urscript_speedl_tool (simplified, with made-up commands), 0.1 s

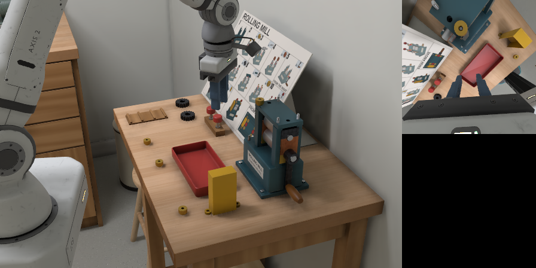R 31 520 1075, 0 100 0, -43 0 -90, 33. Base. Camera 1551, -1 49 87, 100 3 0

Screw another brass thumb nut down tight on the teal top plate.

speedl(in_tool([-0.195, 0.007, 0.134, 0.01, -0.03, -1.77]), a=5)
rq_move(168)
set_base([0.000, 0.000, 0.00])
